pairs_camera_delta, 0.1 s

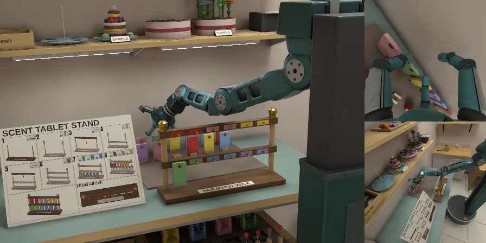R -105 25 1874, -29 35 89, 68 -58 45, 64, tips 0 -40 153, 35 20 153, -35 20 153. Base. Camera 667, -3 -96 -28

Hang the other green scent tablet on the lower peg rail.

position x=+0 y=+1 z=+0 grip=-1 thumb thumb_x=+0 thumb_y=+0 thumb_z=+0 index index_x=+0 index_y=+0 index_z=+0 middle middle_x=+0 middle_y=+0 middle_z=+0
